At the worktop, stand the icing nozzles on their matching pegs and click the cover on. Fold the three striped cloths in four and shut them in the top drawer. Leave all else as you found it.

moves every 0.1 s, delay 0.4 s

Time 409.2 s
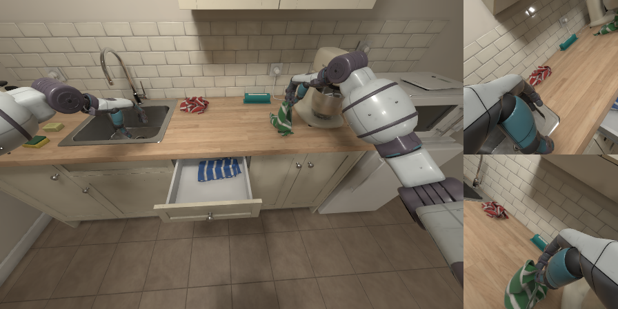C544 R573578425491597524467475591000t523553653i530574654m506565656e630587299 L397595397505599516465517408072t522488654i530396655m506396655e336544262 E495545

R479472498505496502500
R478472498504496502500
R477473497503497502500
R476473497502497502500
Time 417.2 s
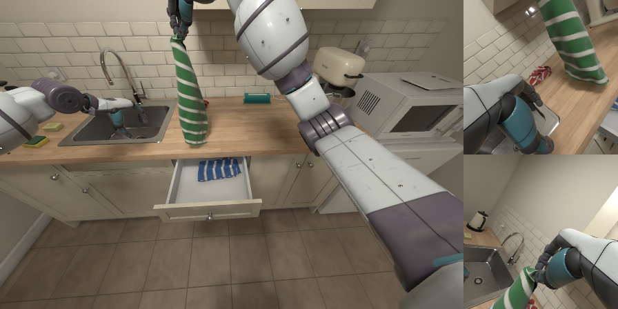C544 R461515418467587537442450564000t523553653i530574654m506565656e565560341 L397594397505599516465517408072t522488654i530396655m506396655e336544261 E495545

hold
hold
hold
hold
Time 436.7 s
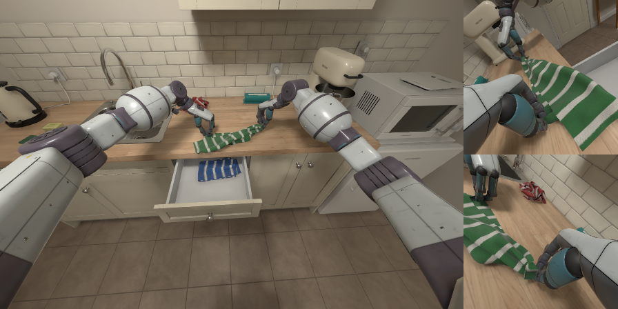C544 R549618437500600500445500583000t523554653i530574654m506565656e610587316 L468626426500600500401500486000t521452654i530433655m505439655e400563324 E495545

R498497500 L499497500e497495500
R498495499501499501500 L499493500e498495500
R498492499 L500489501
R498493499 L500487500
R497492499501500501500 L500487500500499499500
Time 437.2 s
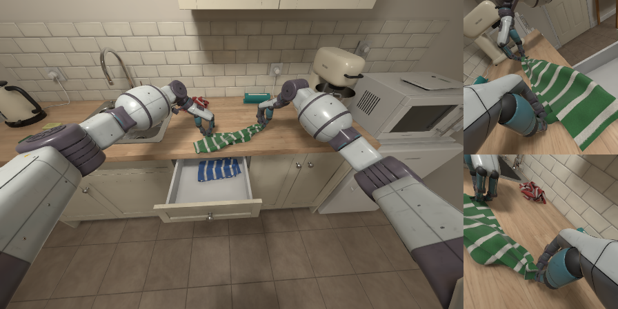C544 R548617436500600500445500583000t523554653i530574654m506565656e610587316 L468625426500600500401500486000t521452654i529433655m505439654e400561324 E495545

R497491499 L499486500500498499500
R497490499502499501500 L497485501500496498500
R496486500503499502500 L496482502501495497500
R495484499503499502500 L495480502501494497500
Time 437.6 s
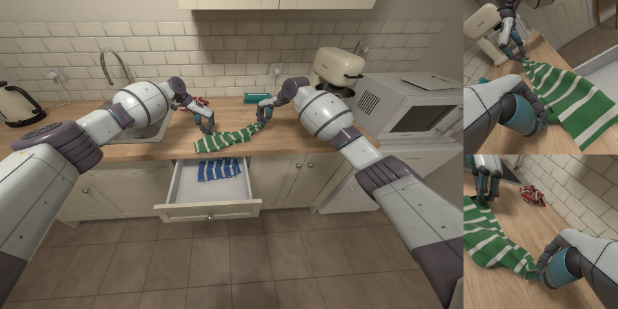C544 R547614436499600501444498583000t523554653i530574654m506565656e610587316 L468620426500600500401500486000t521452654i529433655m505439654e399560324 E495545

R494482499502499502500 L495478502501494497500e487490495
R494479499502499502500 L492476502501494497500
R494479498503499502500 L491476502501494497500
R493478498503499502500 L491476503501494497500
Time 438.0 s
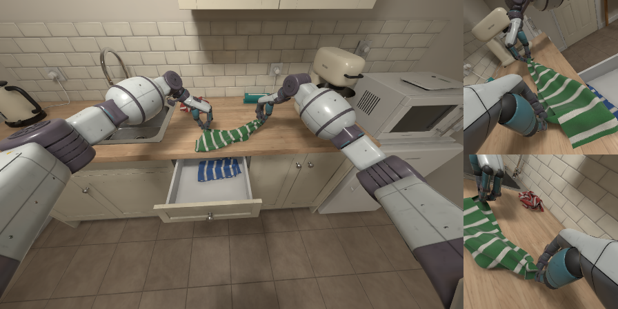C544 R546608436497600505443494582000t523554653i530574654m506565656e611586316 L467613427503600501402504479000t521452654i529433655m505439654e395558322 E495545

R493477499502499502500 L491474503501494497500
R492476500502499503500 L491473502501494497500
R492476499503498503500 L490474501501494497500e487489494
R493476499503498502500 L491475501501494496500e487489493
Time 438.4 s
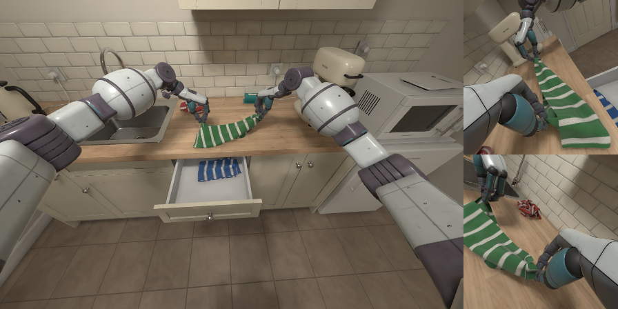C544 R543599435494599509442489581000t523554653i530574654m506565656e612585316 L463603428507600503405508470000t521452654i529433655m505439654e389554320 E495545

R493477498503499502500 L492475500501494496500
R493478498502499502500 L491476499501494497500
R493478499502499502500 L491476499502494497500
R492476499502499502500 L491476498503494497500
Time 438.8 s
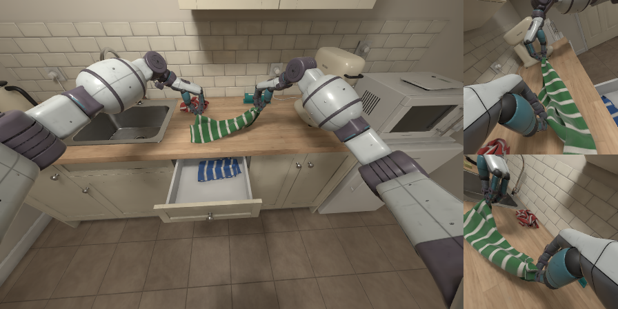C544 R539589436490599513441484579000t523554653i530574654m506565656e612582318 L460592429512599505408513462000t521452654i529433655m505439654e384549318 E495545

R492477498502499502500 L491476498502493496500
R492477497503499502500 L491475498502493496500e485491490
R492477497503499502500e502493503 L491475497503494497500e485489490
R492477497502499502500 L491475497503494497500
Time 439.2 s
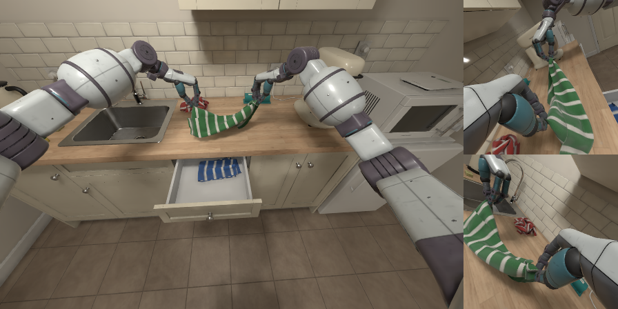C544 R536580435487598516440480578000t523554653i530574654m506565656e611580319 L456581429515598509413518455000t521452654i530433655m505439654e378547314 E495545

R492475497502499503500 L491475497502494496500
R491476497503499503500 L490475497502493496500
R491476496503499502500 L490476497502493497500
R491475496502499502500 L490475496502494497500
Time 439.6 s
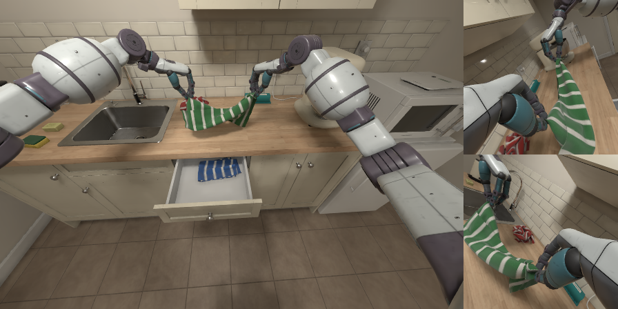C544 R533569434485597519440475576000t523554653i530574654m506565656e611576321 L453570428519597514418523447000t520452654i530433655m505439654e372543310 E495545

R491475496502499502500 L490475495503494497500e487489488
R491477496502499502500 L491477495502494497500
R492479496502499502500 L492479496502495497500
R494484497502499501500 L493485497502496497500
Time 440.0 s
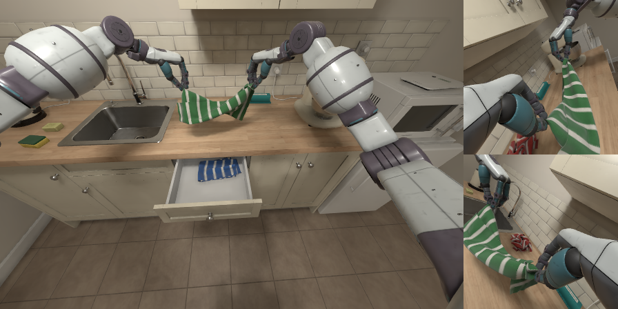C544 R529559433481595523440470574000t523554653i530574654m506565656e610574322 L449560427522596518425529440000t520452654i530433655m505439654e367540306 E495545

R496490499501500501500 L495489498501497498500
R497495500 L498494499
hold
hold
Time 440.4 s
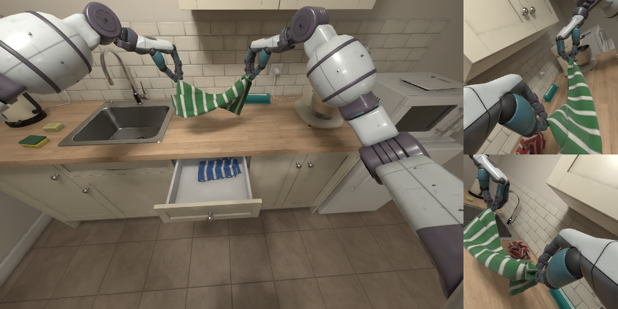C544 R525550431478594526439467572000t523554653i530574654m506565656e608572324 L445551426525594523431534436000t520452654i530433655m505439654e362537302 E495545

R501500500
hold
hold
hold
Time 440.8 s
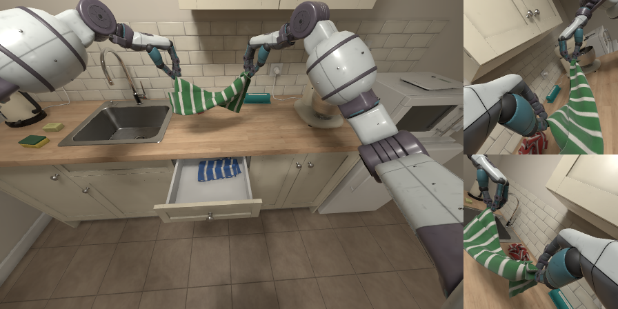C544 R524549431478594526440466572000t523554653i530574654m506565656e608571324 L445549425525594524432534435000t520452654i530433655m505439654e361536301 E495545

hold
hold
hold
hold
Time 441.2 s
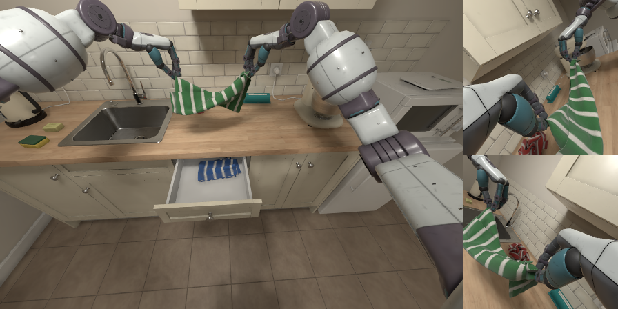C544 R525549431478594526440466572000t523554653i530574654m506565656e608571324 L445549425525594524432534435000t520452654i530433655m505439654e361536301 E495545

hold
hold
hold
hold
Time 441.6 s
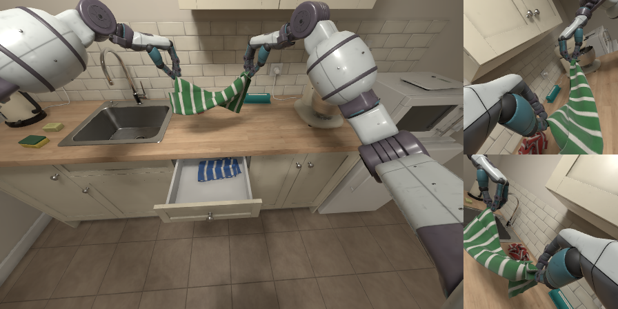C544 R525549431478594526440466572000t523554653i530574654m506565656e608571324 L445549425525594523432534435000t520452654i530433655m505439654e361536301 E495545

hold
hold
hold
hold
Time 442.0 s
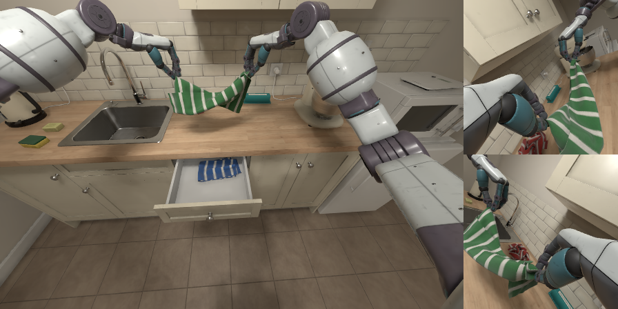C544 R525549431478594526440466572000t523554653i530574654m506565656e608571324 L445549425525594524432534435000t520452654i530433655m505439654e361536301 E495545

hold
hold
hold
hold
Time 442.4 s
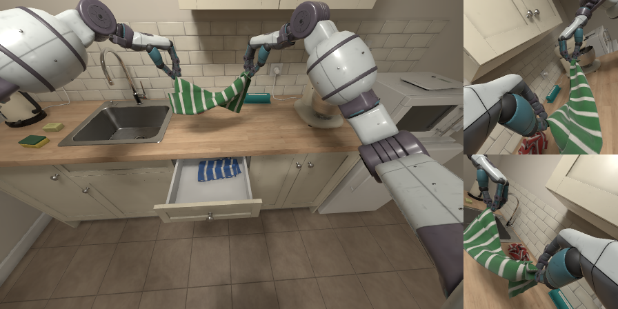C544 R525549431478594526440466572000t523554653i530574654m506565656e608571324 L445549425525594523432534435000t520452654i530433655m505439654e361536301 E495545

hold
hold
hold
hold
R502501497 L498500497500498500500
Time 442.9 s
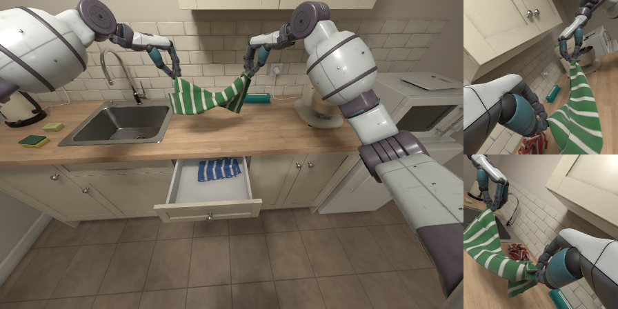C544 R525549431478594526440466572000t523554653i530574654m506565656e608571324 L445549425525594524432534435000t520452654i530433655m505439654e361536301 E495545

R505501494 L496501493500497501500
R508502490500501499500 L493501489500496501500
R510502487 L492501486500496501500
R511503487 L491502485499495500500
R511503487499501499500 L491502485499495500500e487495484
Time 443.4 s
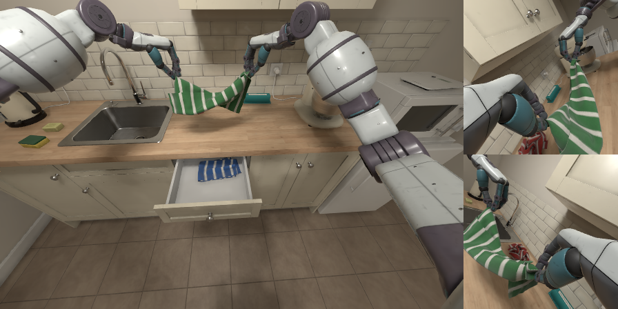C544 R525549430478594526440466572000t523554653i530574654m506565656e609572323 L444550425524594524433534434000t520452654i530433655m505439654e360536299 E495545

R510504488 L491503485499495501500
R511504488 L491502486499495501500
R511503488499501500500 L492503487499496501500
R509502489 L494502488499497500500
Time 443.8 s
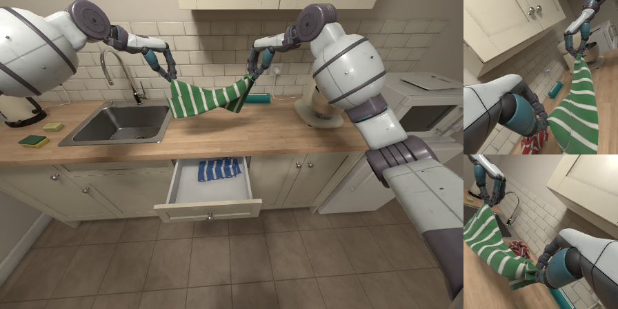C544 R529550425479594526440467573000t523554653i530574654m506565656e614573320 L440551419522594525438533429000t520452654i530433655m505439654e355535293 E495545

R507502492499500499500 L494502490499497500500
R504502495499500499500 L495501493499497500500
R502501497 L498500497
R501501499
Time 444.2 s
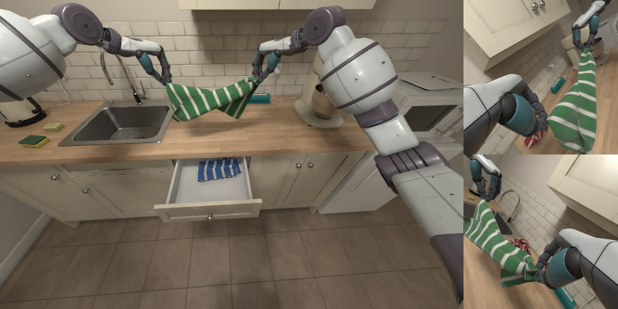C544 R533551421480595526441468574000t523554653i530574654m506565656e618574317 L437552414519595525442532425000t520452654i530433655m505439654e351534289 E495545

hold
hold
hold
hold
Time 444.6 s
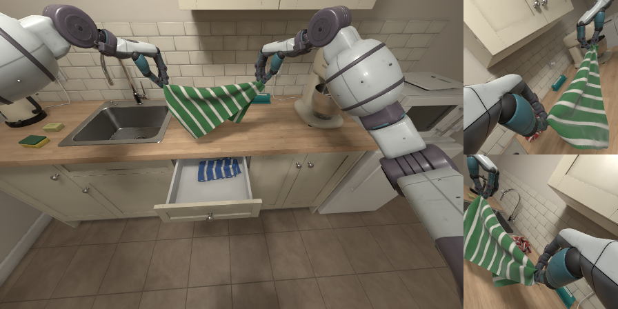C544 R535552418481595525441469574000t523554653i530574654m506565656e620575315 L435552411518595525445531423000t520452654i530433655m505439654e349534286 E495545

hold
hold
hold
hold
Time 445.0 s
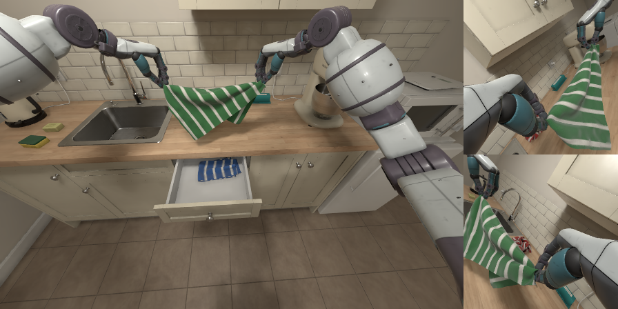C544 R535552418481595525441469575000t523554653i530574654m506565656e620575315 L435552411518595525444531423000t520452654i530433655m505439654e349534286 E495545

hold
hold
hold
hold
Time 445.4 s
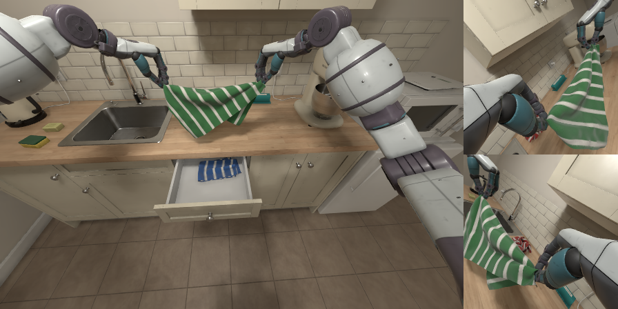C544 R535552418481595525441469575000t523554653i530574654m506565656e620575315 L435552411518595525444531423000t520452654i530433655m505439654e349534286 E495545

hold
hold
hold
hold
